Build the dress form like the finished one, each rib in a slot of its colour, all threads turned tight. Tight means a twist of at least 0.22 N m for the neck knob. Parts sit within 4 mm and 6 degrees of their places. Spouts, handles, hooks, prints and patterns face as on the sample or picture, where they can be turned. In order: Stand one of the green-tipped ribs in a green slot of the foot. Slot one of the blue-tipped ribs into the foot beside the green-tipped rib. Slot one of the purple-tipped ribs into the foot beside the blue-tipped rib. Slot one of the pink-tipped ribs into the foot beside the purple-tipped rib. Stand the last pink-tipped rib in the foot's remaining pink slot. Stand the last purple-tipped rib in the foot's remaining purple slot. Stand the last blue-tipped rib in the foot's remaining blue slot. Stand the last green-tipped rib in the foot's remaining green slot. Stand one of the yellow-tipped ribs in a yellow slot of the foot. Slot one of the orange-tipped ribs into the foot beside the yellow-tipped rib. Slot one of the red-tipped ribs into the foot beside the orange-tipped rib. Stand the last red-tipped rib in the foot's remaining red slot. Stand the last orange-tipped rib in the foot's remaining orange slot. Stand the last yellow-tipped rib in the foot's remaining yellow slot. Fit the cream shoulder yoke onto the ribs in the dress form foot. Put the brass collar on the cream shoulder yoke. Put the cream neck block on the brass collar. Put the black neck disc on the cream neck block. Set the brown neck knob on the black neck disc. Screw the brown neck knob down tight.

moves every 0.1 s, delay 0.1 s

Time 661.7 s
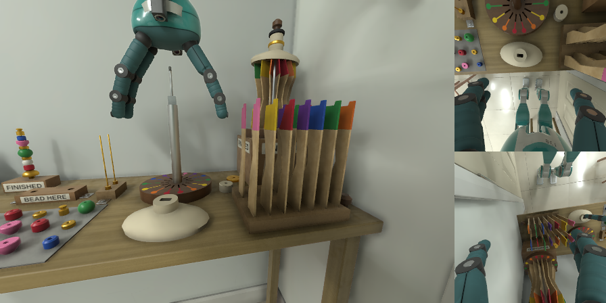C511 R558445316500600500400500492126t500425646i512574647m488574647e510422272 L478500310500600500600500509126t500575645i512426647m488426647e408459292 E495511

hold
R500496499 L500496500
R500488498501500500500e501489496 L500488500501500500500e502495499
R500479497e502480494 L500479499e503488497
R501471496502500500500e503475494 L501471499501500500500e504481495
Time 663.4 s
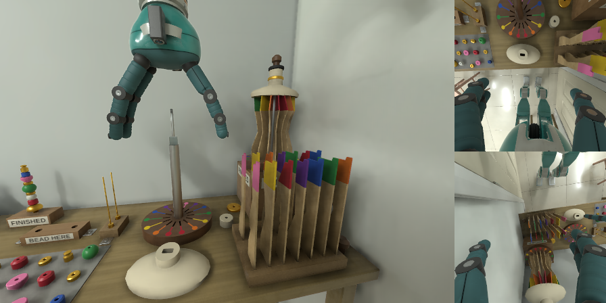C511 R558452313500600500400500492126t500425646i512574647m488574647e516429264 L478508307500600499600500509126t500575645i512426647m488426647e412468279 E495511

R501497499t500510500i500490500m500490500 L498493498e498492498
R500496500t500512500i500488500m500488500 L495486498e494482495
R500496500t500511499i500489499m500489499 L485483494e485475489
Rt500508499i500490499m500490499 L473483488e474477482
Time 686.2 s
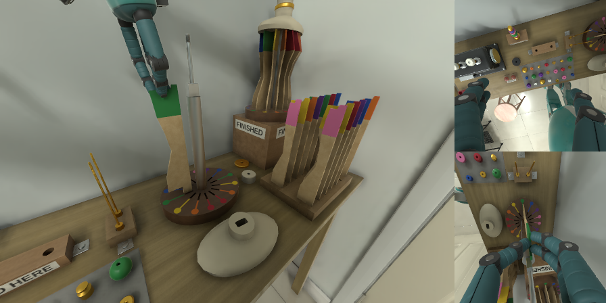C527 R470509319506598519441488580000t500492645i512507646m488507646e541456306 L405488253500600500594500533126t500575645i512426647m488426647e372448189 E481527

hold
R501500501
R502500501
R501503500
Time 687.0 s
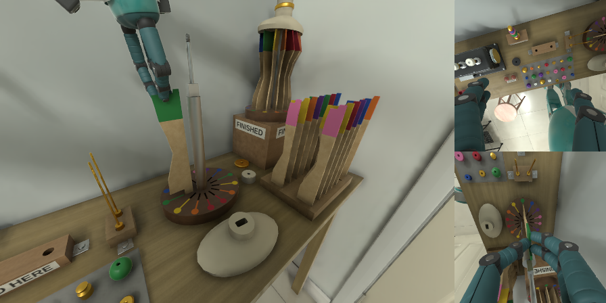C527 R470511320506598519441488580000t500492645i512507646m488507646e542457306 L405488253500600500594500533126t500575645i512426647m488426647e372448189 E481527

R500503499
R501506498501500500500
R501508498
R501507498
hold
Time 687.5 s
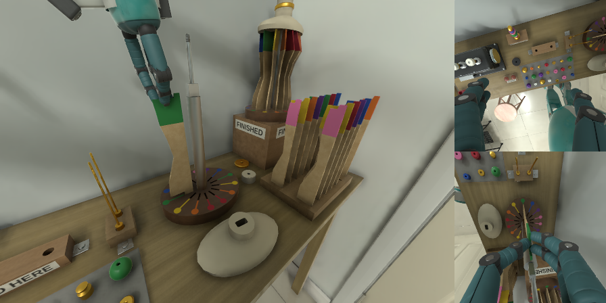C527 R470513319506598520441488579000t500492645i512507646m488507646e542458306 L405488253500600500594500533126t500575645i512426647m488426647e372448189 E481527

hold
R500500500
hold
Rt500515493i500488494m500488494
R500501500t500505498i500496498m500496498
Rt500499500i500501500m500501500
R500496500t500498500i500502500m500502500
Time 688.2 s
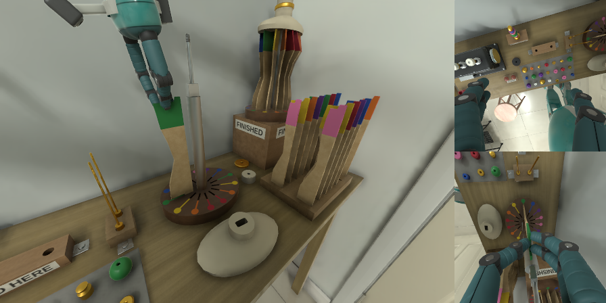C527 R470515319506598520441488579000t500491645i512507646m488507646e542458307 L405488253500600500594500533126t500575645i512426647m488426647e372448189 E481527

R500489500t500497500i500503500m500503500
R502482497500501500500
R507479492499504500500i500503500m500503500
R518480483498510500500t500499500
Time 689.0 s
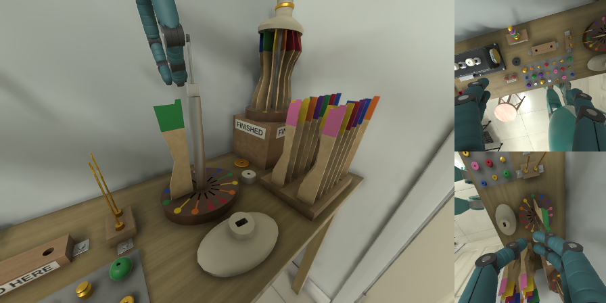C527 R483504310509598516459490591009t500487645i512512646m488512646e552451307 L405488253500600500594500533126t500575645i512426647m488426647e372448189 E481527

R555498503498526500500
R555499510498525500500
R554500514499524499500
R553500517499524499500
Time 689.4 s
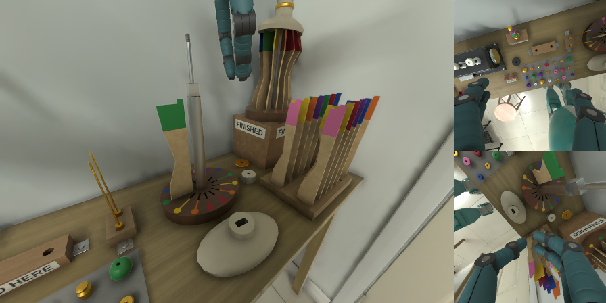C527 R503502309513599510490491599009t500486645i512512646m488513646e573450306 L405488253500600500594500533126t500575645i512426647m488426647e372448189 E481527

R552501518499524500500
R552501520499523500500e543499483
R552501521499523500500e539498481
R551501522500523500500
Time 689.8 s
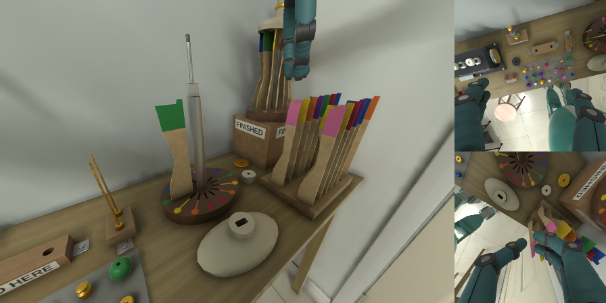C527 R529503318516599503530493595009t500486645i512512646m488513646e593450300 L405487253500600500594500533126t500575645i512426647m488426647e372448189 E481527

R551503522500522500500
R551504523500522500500
R550504523500522500500
R546506521500520499500
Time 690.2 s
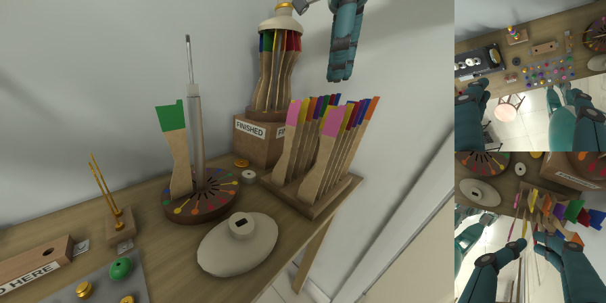C527 R551504328514599497561494579009t500486645i512512646m488513646e608451292 L405488253500600500594500533126t500575645i512426647m488426647e372448189 E481527

R540508518500518499500
R527510513500512500500
R515511508501507500500
R507508504
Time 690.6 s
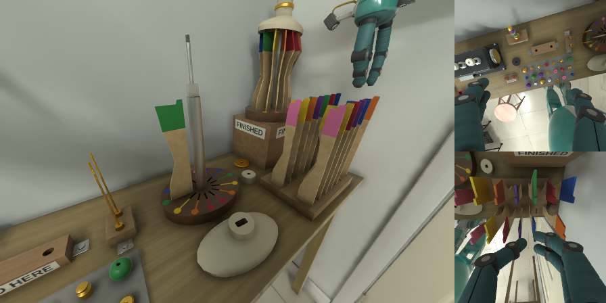C527 R568507335513599492579494561009t500486645i512512646m488513646e614453287 L405488253500600500594500533126t500575645i512426647m488426647e372448189 E481527

hold
hold
hold
R499506499
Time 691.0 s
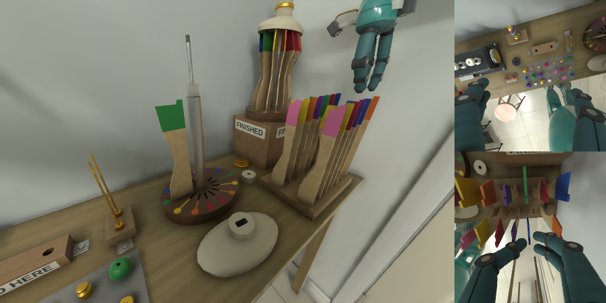C527 R570509336513599493580493559009t500486645i512512646m488513646e615453287 L405488253500600500594500533126t500575645i512426647m488426647e372448189 E481527

R499513499
R499515500
R500513500e499500501
R500510500
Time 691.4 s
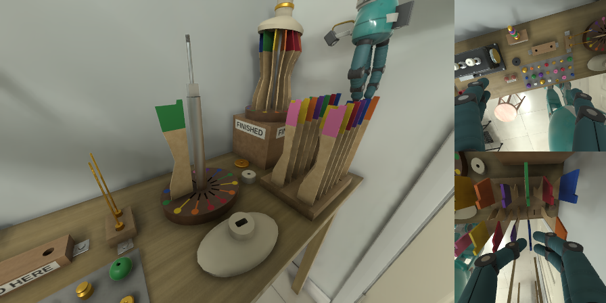C527 R570514336513599493580493559009t500486645i512512646m488513646e615455287 L405488253500600500594500533126t500575645i512426647m488426647e372448189 E481527

R500507500500500500500
hold
hold
hold
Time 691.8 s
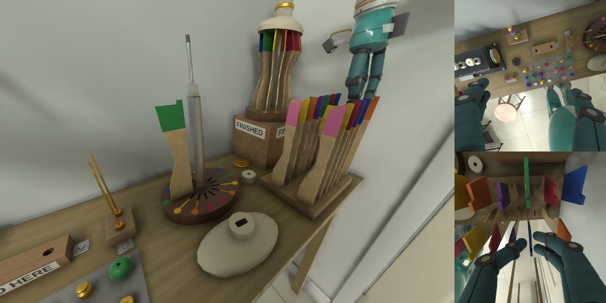C527 R570517336513599493580493559009t500486645i512512646m488513646e615455287 L405488253500600500594500533126t500575645i512426647m488426647e372448189 E481527

Rt500504500i500495500m500495500
hold
Rt500504500i500495500
Rt500504500i500495500m500495500
Rt500503499i500498499m500498499
Rt500510495i500492496m500492496
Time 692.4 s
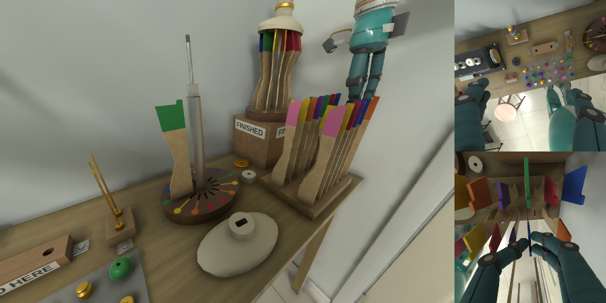C527 R570517336513599493580493559001t500490646i512508647m488508647e615455287 L405488253500600500594500533126t500575645i512426647m488426647e372448189 E481527

Rt500518490i500487493m500487493
Rt500520489i500485492m500485492
R500496500i500485493m500485493
R500490500
R499484500
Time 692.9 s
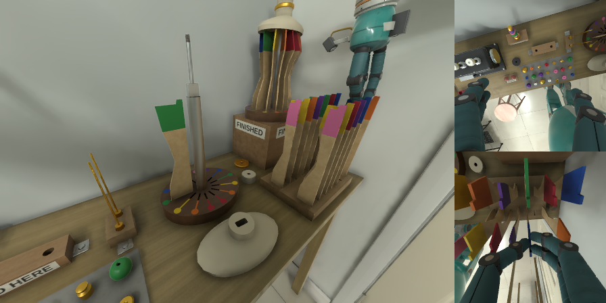C527 R570516336513599493580493559000t500492645i512507646m488507646e615455287 L405488253500600500594500533126t500575645i512426647m488426647e372448189 E481527

R500479500
R500482500
R500491500
hold
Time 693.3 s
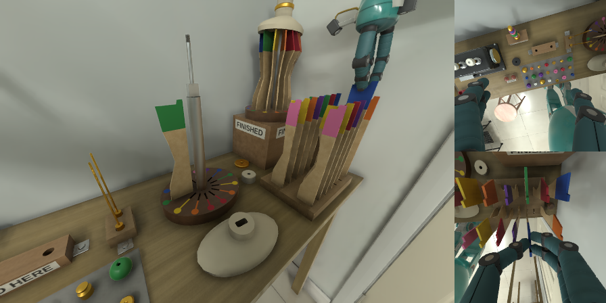C527 R570508336513599493580493559000t500492645i512507646m488507646e615453287 L405488253500600500594500533126t500575645i512426647m488426647e372448189 E481527

hold
R505498492500499500500
R511495482500498499500
R516494470500496499500
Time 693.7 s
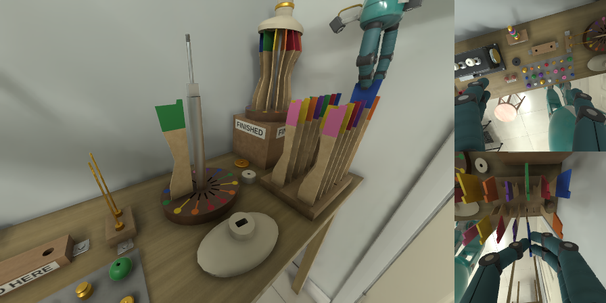C527 R571507334514599493580493560000t500492645i512507646m488507646e616452286 L405488253500600500594500533126t500575645i512426647m488426647e373448189 E481527

R516495461500493499500
R506496457500490499500
R492497456500488499500
R476497460500486499500
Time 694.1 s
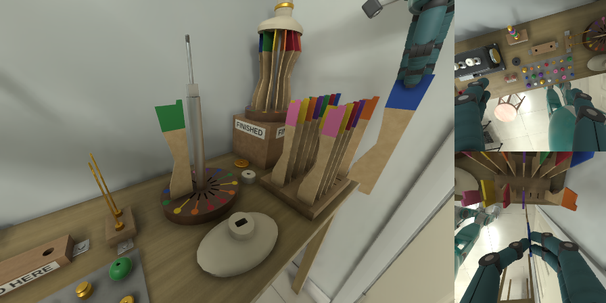C527 R576506320516599495573492567000t500492645i512507646m488507646e624450275 L405488253500600500594500533126t500575645i512426647m488426647e372448189 E481527

R463497466499485500500
R453498477498485500500e479497528
R447499489499486500500
R445499502499488500500
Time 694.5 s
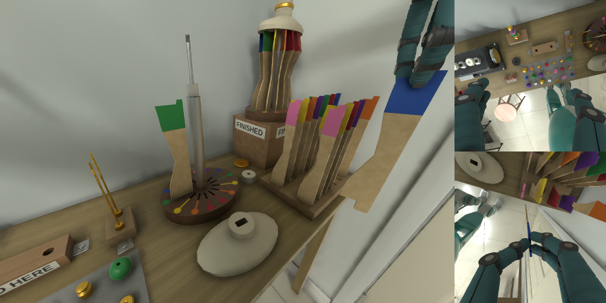C527 R559504305518598499555491583000t500492644i512507646m488507646e621448278 L405488253500600500594500533126t500575645i512426647m488426647e372448189 E481527

R447499514499490500500
R449499524500492500500
R452500530500494500500e453503530
R455500534500495500500e453502524
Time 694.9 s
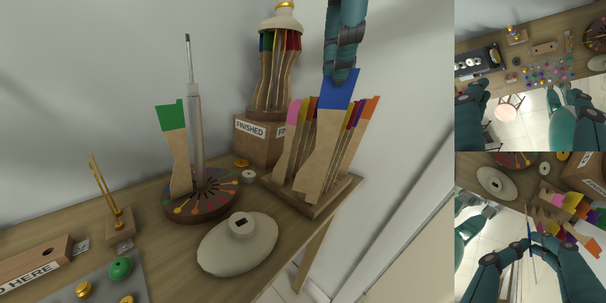C527 R536504311518598501542491590000t500492644i512507646m488507646e602450296 L405487253500600500594500533126t500575645i512426647m488426647e372448189 E481527

R457500536500495500500e454503520
R458500538501495501500
R459501539500496500500
R460500540501496500500
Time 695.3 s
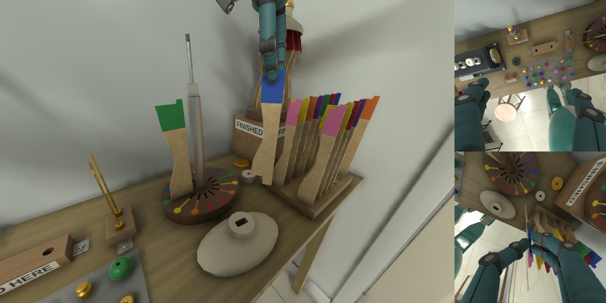C527 R517504327518598502536492593000t500492644i512507646m488507646e581451305 L405488253500600500594500533126t500575645i512426647m488426647e372448189 E481527

R459500539501495500500
R456500536501493501500
R454501532501492501500
R454501524501490500500
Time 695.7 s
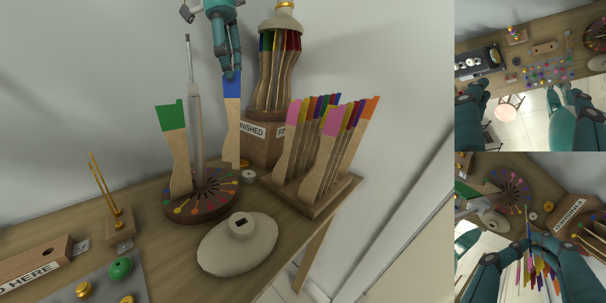C527 R498504342518598503528492596000t500492644i512507646m488507646e557454308 L405487253500600500594500533126t500575645i512426647m488426647e372448189 E481527

R454501513501488500500
R458502496501486500500
R463502481501484500500
R469503468501483500500
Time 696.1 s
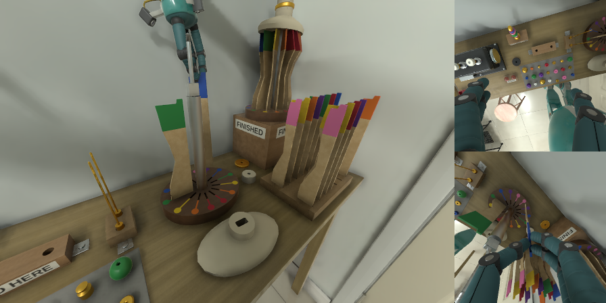C527 R479505344518598506509492599000t500492644i512507646m488507646e534455304 L405487253500600500594500533126t500575645i512426647m488426647e373448189 E481527

R475504461501483501500
R484505464500486501500
R491506472500490500500
R495508481500493500500
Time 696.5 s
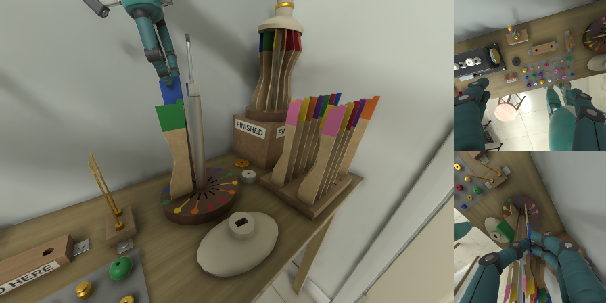C527 R470506331516598511488491599000t500492644i512507646m488507646e532455303 L405487253500600500594500533126t500575645i512426647m488426647e372448189 E481527

R498509489499496500500
R500506495
hold
hold
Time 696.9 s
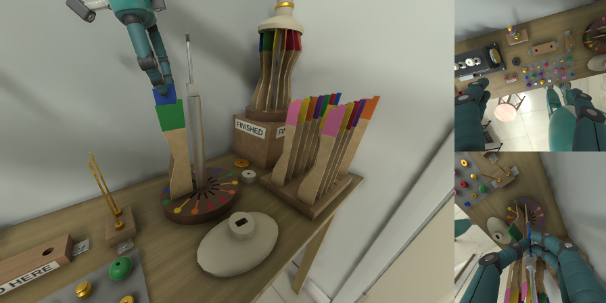C527 R469509325516598511481491598000t500492644i512507646m488507646e533456304 L405487253500600500594500533126t500575645i512426647m488426647e372448189 E481527

hold
R499501500
R499504500
R499507500
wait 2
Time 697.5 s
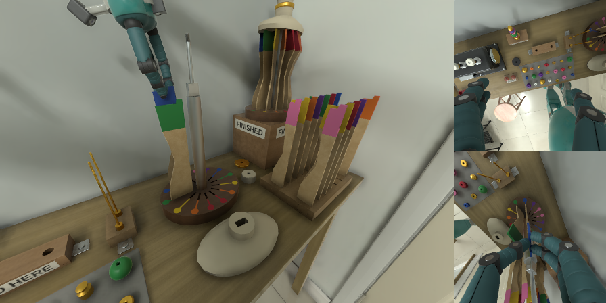C527 R468511325516598511482492598000t500492644i512507646m488507646e533457304 L405487253500600500594500533126t500575645i512426647m488426647e372448189 E481527

hold
R501503500
R501506500
R502508500500499501500
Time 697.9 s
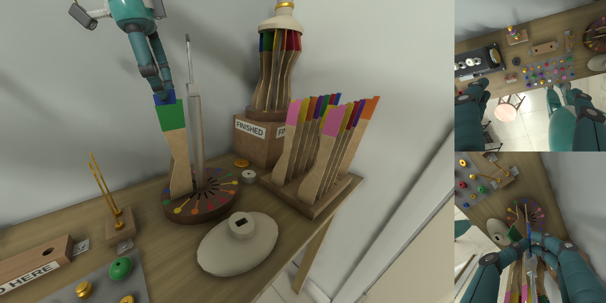C527 R468512325516598511482492598000t500492644i512507646m488507646e533457304 L405487253500600500594500533126t500575645i512426647m488426647e372448189 E481527

R501507500
R501504500
hold
hold
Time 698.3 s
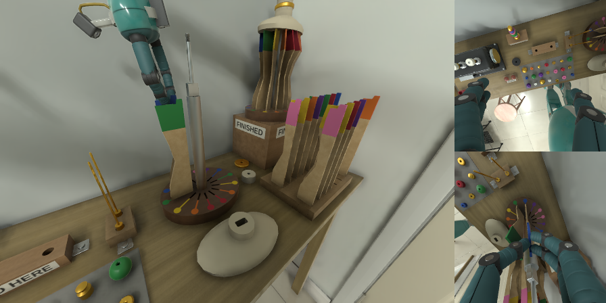C527 R469514325515598511481491598000t500492644i512507646m488507646e534459304 L405487253500600500594500533126t500575645i512426647m488426647e372448189 E481527

R500501501t500514493i500488494m500489495
Rt500505498i500496499m500496499
R500496500t500499500i500501500m500501500
R500489501500501500500t500498500i500502500m500502500
R501481506501503500500t500497500i500503500m500503500
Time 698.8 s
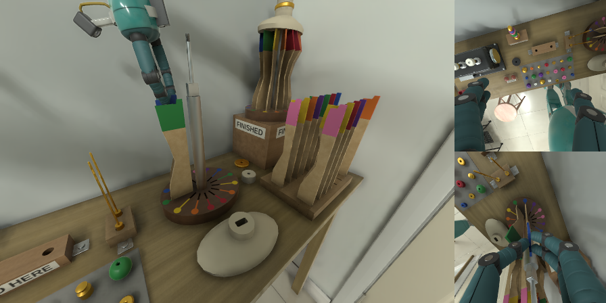C527 R469513325515598511481491598001t500490645i512508647m488508646e534459304 L405487253500600500594500533126t500575645i512426647m488426647e372448189 E481527

R503478512501506500500
R508480525501513500500
R514485538501521500500i500502500m500502500
R523490542500525500500t500499500i500502500m500502500
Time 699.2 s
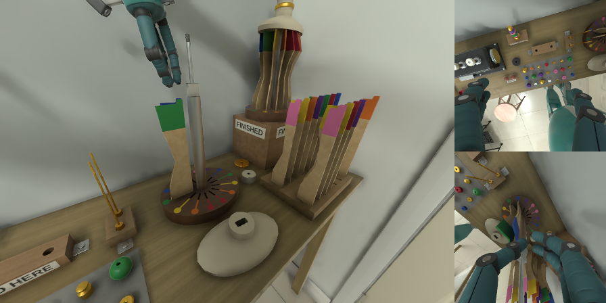C527 R471505333516598510496490599006t500487645i512510647m488511646e533455303 L405487253500600500594500533126t500575645i512426647m488426647e372448189 E481527

R532494538500526500500i500502500
R543497528500525500500
R551498518500523501500m500501500
R556498507500520501500t500499500
